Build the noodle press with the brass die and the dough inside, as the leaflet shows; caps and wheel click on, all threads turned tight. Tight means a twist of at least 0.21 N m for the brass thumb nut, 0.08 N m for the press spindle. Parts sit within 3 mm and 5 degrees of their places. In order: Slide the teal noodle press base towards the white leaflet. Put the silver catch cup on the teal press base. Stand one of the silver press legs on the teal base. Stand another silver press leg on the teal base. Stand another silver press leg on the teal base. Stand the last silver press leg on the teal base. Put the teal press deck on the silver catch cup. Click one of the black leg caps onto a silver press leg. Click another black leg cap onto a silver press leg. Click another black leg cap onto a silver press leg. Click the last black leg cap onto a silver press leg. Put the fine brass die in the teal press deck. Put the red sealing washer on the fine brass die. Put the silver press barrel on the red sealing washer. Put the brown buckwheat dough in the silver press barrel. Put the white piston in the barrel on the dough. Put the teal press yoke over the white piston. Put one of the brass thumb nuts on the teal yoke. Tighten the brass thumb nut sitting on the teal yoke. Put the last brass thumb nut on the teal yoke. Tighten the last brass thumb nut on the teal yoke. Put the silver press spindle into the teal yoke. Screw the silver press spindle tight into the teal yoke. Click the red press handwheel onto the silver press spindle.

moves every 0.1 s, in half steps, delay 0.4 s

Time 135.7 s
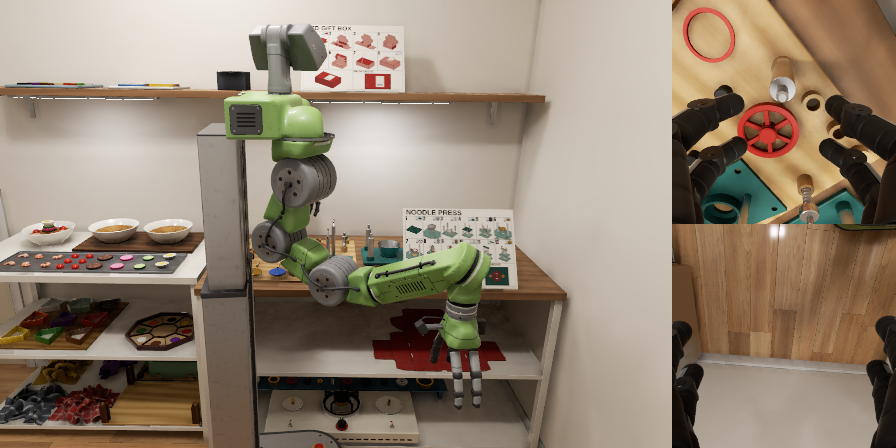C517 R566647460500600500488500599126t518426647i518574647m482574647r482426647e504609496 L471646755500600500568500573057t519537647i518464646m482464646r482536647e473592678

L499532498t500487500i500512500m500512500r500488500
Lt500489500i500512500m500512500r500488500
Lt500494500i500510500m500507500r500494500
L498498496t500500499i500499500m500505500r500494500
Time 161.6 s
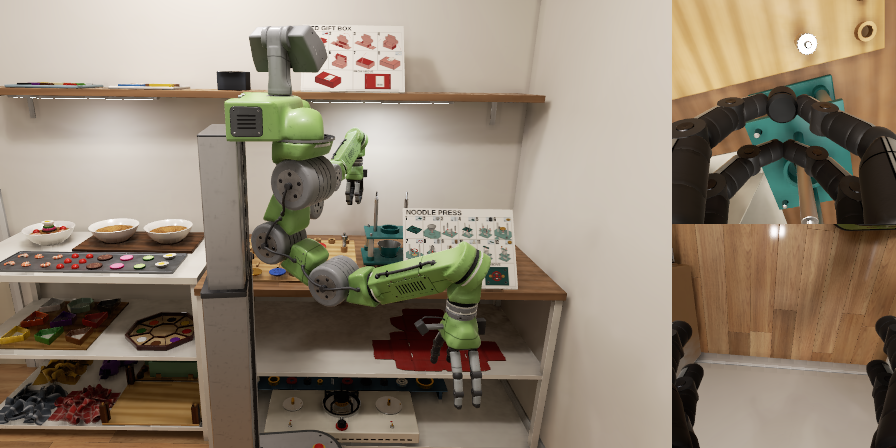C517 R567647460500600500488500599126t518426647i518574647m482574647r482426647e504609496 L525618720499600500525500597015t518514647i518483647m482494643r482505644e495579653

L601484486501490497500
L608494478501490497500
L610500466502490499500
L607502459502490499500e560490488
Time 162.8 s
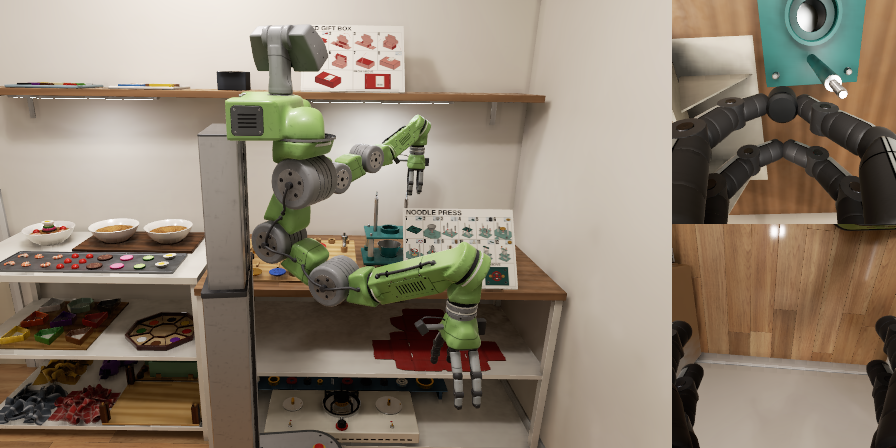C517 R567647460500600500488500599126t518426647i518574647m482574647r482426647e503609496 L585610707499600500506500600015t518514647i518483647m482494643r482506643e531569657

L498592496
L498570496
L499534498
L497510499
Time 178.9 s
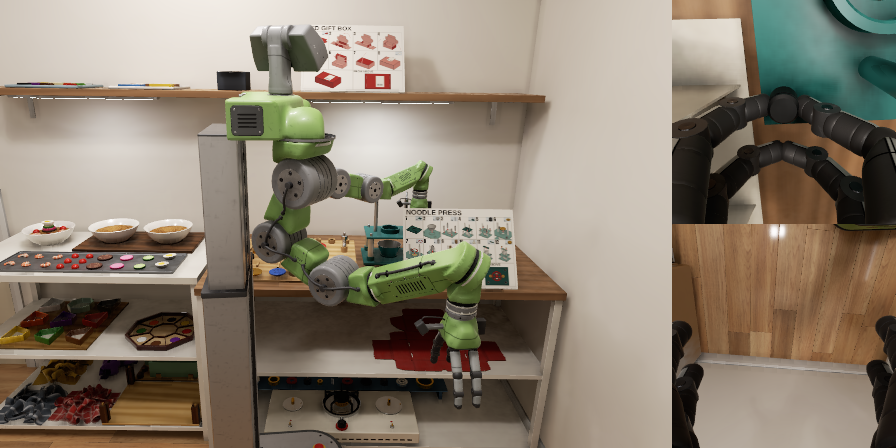C517 R567647460500600500488500599126t518426647i518574647m482574647r482426647e503609496 L587650705500600500504500600013t518514646i518485646m482495642r482504641e529591654

hold
L497494497t500484493i500523489m500516492r500485492
L497500497t499500500i500501500m500501500r500499500
L499500498t500501500i500499500m500499500r500501500
L498496496t500502500i500499500m500499500r500501500
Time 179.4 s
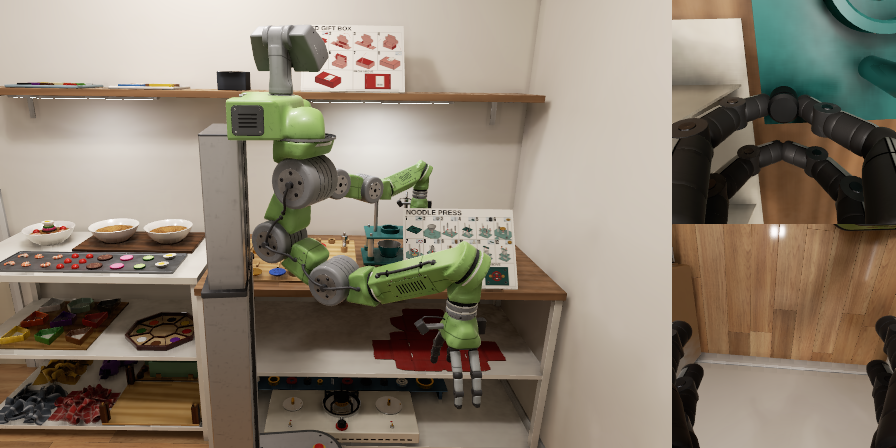C517 R567647460500600500488500599126t518426647i518574647m482574647r482426647e503609496 L587649705500600500504500600013t519514646i518485646m482495642r482504641e529591654

L498474496i500499499m500499499r500501499
L497446499t500502499i500498499m500498499r500502499
L497414499t500506500i500494500m500490502r500510502
L497396497t500506500m500488503r500513503
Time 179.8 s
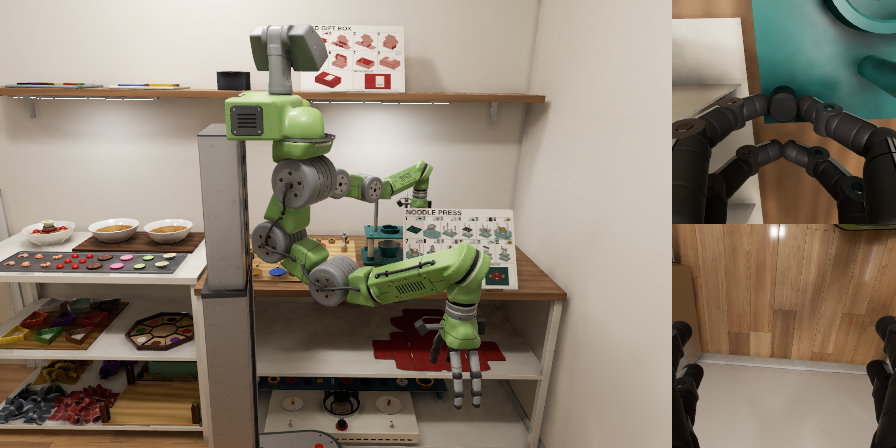C517 R566647460500600500488500599126t518426647i518574647m482574647r482426647e503609496 L588649705500600500504500600018t518517646i518482647m482492643r482506643e529591654

L496386495i500496501m500488504r500513504
L494388496m500492502
L489398500r500505502
L482412504r500503501
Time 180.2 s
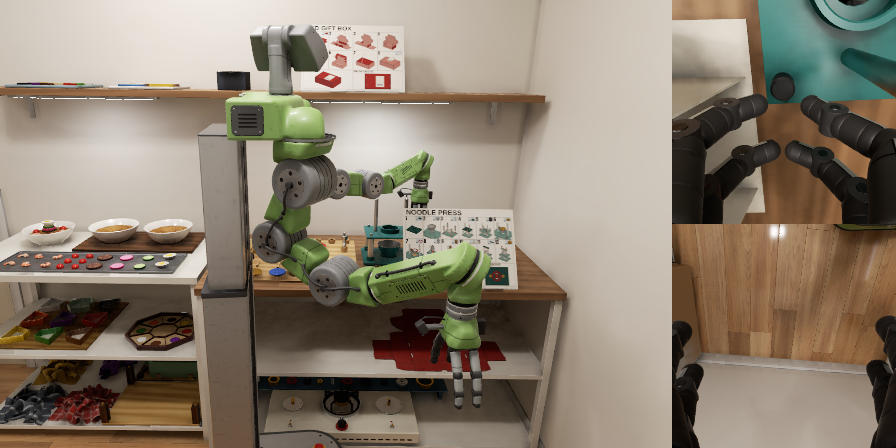C517 R567647460500600500488500599126t518426647i518574647m482574647r482426647e503609496 L588637705500600501504499600025t518521646i518479646m482488643r482511643e530588654

L460432509m500498501
L437450517
L415466525498498501500
L397476530498496501500
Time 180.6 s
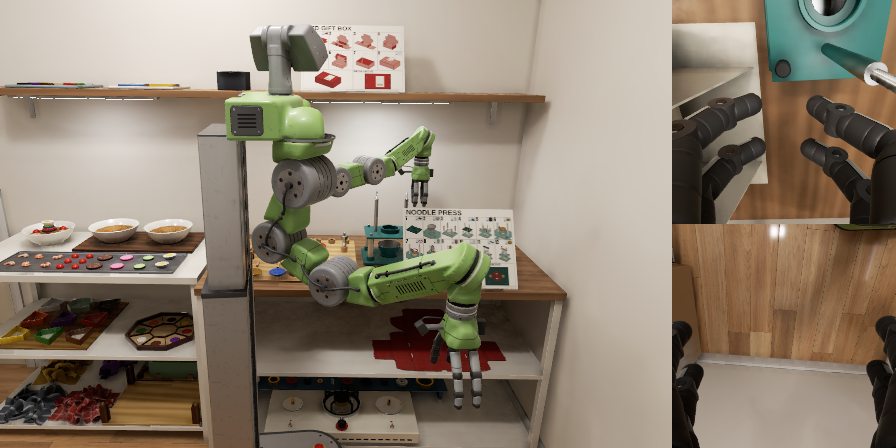C517 R567647460500600500488500599126t518426647i518574647m482574647r482426647e503609496 L586613705500600501505499600031t518523646i518476647m482478646r482522646e531573656

Re502502499 L390484534498496501500e435478501
L390490534500494500500
L391496535501492502500
L393506535499492503500
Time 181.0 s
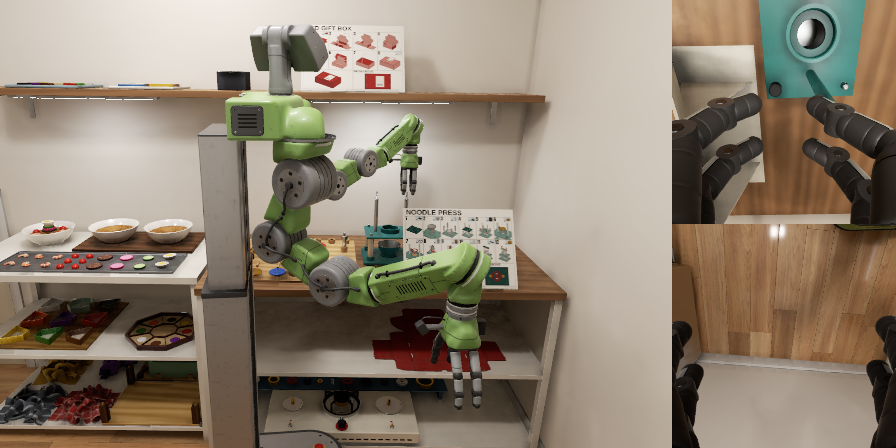C517 R567647460500600500488500599126t518426647i518574647m482574647r482426647e503609496 L573605709500600500504500600031t518523646i518476647m482476647r482523647e524569656

L402510531499490503500
L410518529500490500500
L414532528500490500500
L414548528501490502500
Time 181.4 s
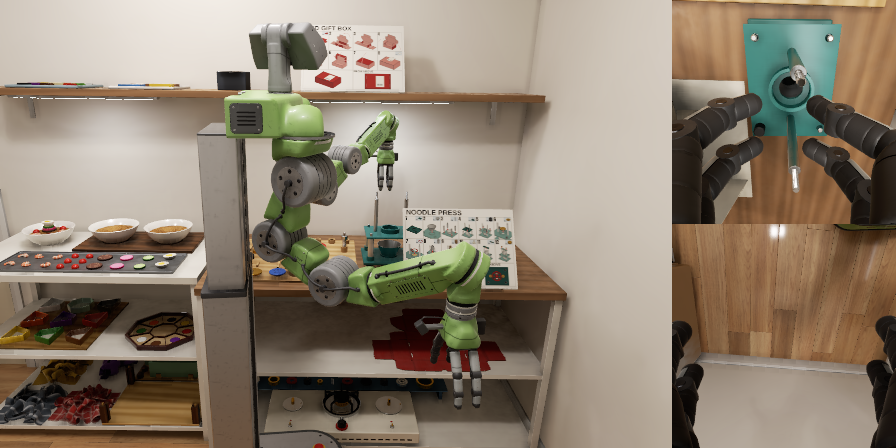C517 R566647460500600500488500599126t518426647i518574647m482574647r482426647e504609496 L548604718501600500498500600031t518523646i518476647m482476647r482523647e508567657

L414556528501488502500
L412560528500486500500
L410560529500484500500e461540511
L408560530501484502500e459534507
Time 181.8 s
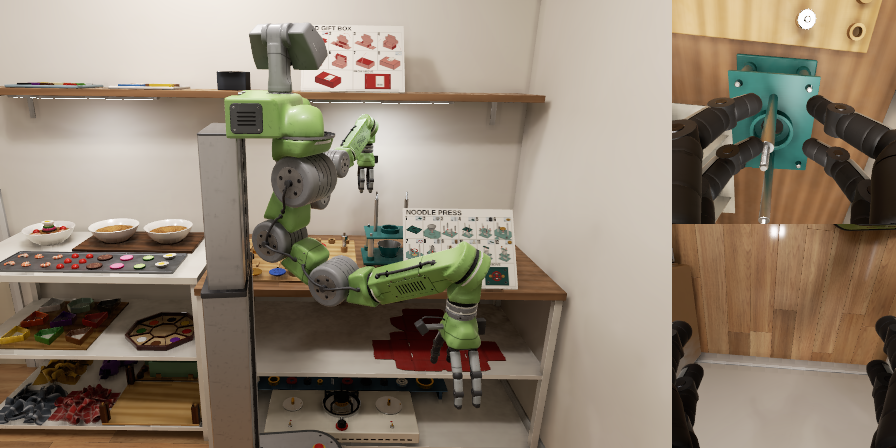C517 R567647460500600500488500599126t518426647i518574647m482574647r482426647e504609496 L532609723501600500492500600031t518523646i518476647m482476647r482523647e500570658

Re502500499 L410558529501482502500e463536510
L410558529500482500500
L410558529500482500500
L408558530503480501500
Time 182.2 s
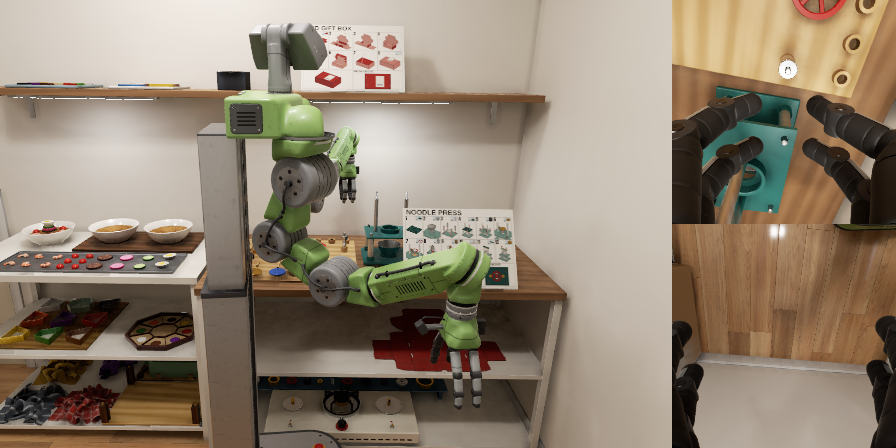C517 R566647460500600500488500599126t518426647i518574647m482574647r482426647e504609496 L511623731500600500480500598031t518523646i518476647m482476647r482523647e490582660

L410560529503478501500
L410560529500478500500
L411558531500478500500
L410560529503476501500
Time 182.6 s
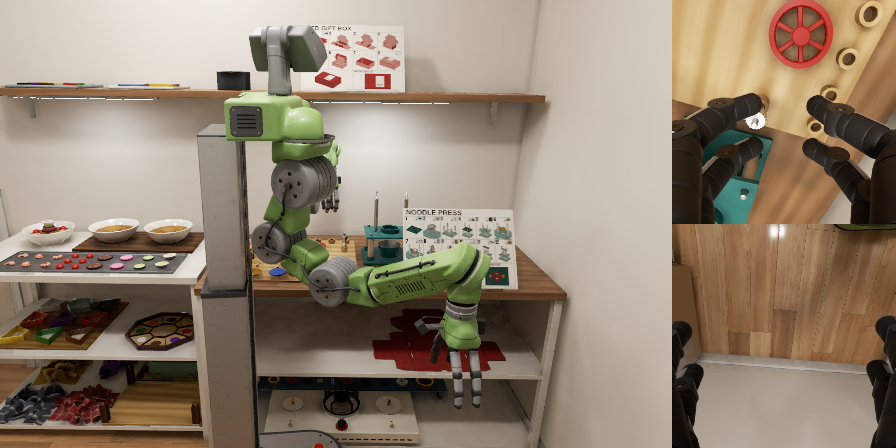C517 R566647460500600500488500599126t518426647i518574647m482574647r482426647e504609496 L495635737500600499469501595031t518523646i518476647m482476647r482523647e484587662

L410560529503474501500
L410558529503474501500
L410556529503472501500
L414556528502472499500
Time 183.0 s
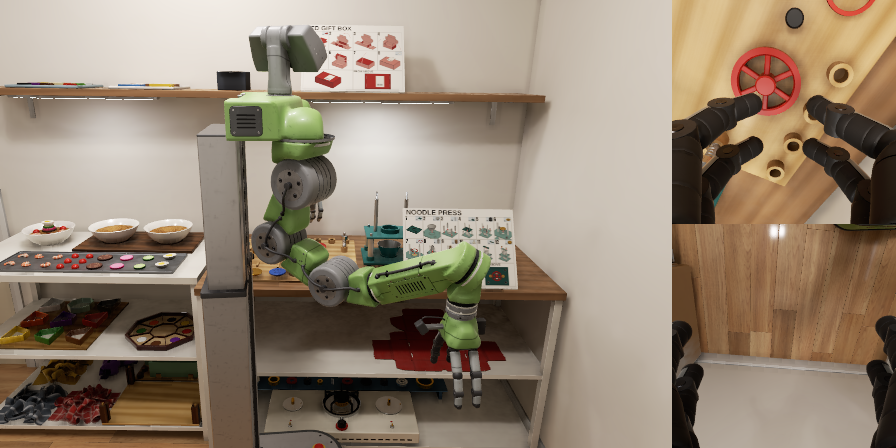C517 R567647460500600500488500599126t518426647i518574647m482574647r482426647e504609496 L476648743500600499454501589031t518523646i518476647m482476647r482523647e476593667

L427546524502478499500
L446534517503484501500
L472518510503490501500
hold
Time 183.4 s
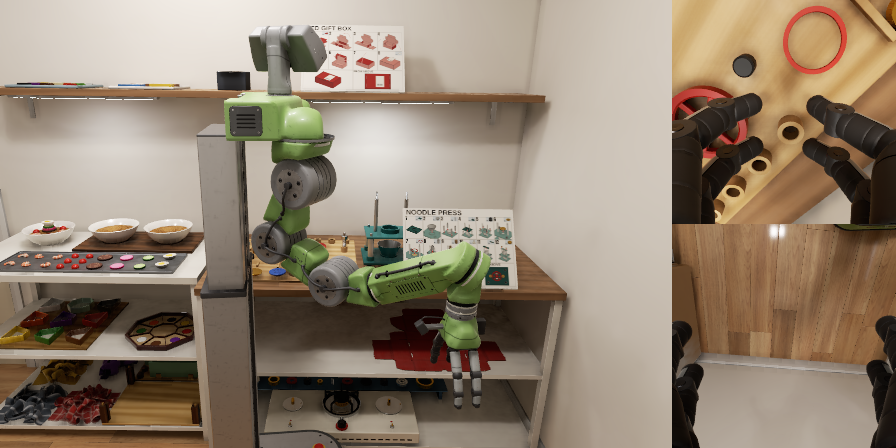C517 R566647460500600500488500599126t518426647i518574647m482574647r482426647e504609496 L458661750500600499437501578031t518523646i518476647m482476647r482523647e467594673

L499496498
hold
hold
hold
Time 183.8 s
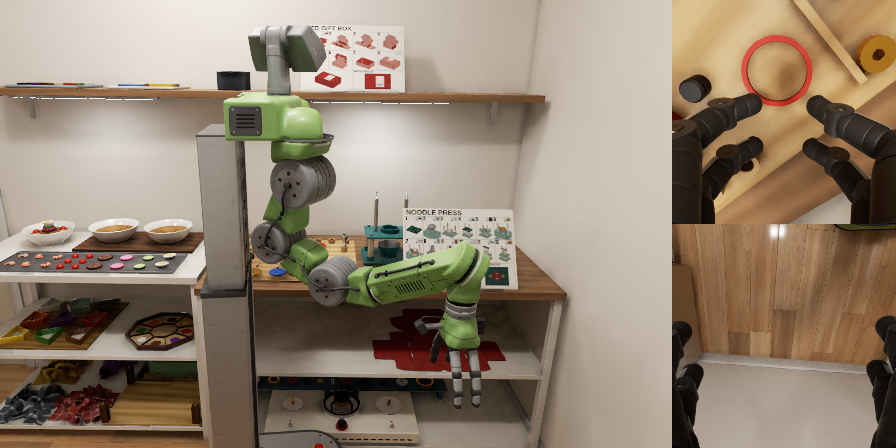C517 R566647460500600500488500599126t518426647i518574647m482574647r482426647e504609496 L448667753501600500429501571031t518523646i518476647m482476647r482523647e461590679

hold
L500500500
hold
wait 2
B496502500
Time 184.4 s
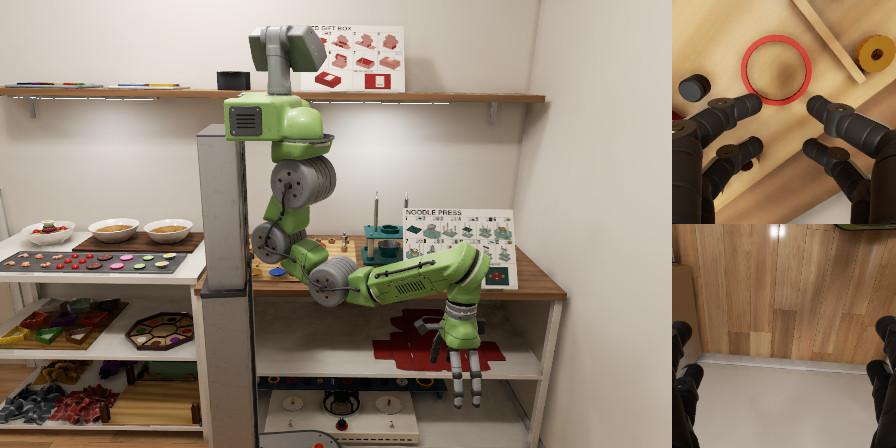C517 R566647460500600500488500599126t518426647i518574647m482574647r482426647e504609496 L448667753500600500429500571031t518523646i518476647m482476647r482523647e461590678

B486508500
B472516499
B461523499
B454526499
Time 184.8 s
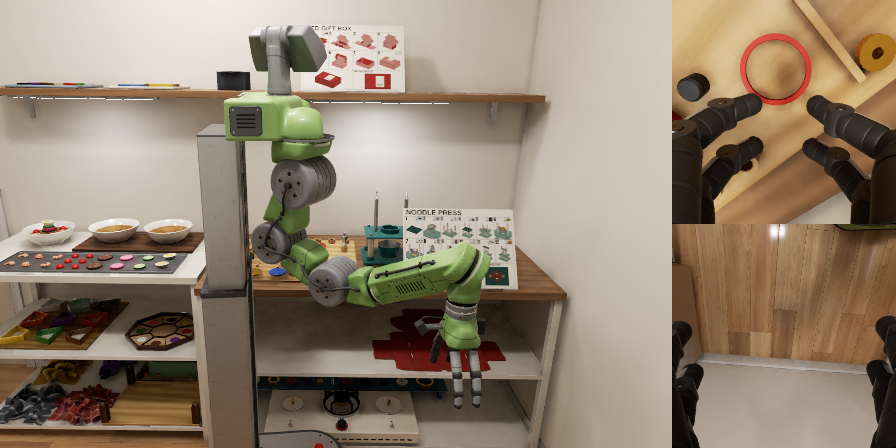C517 R566647460500600500488500599126t518426647i518574647m482574647r482426647e503609496 L448667753500600500429500571031t518523646i518476647m482476647r482523647e461590679

B453527499
B458524499
B469518499
B483509500
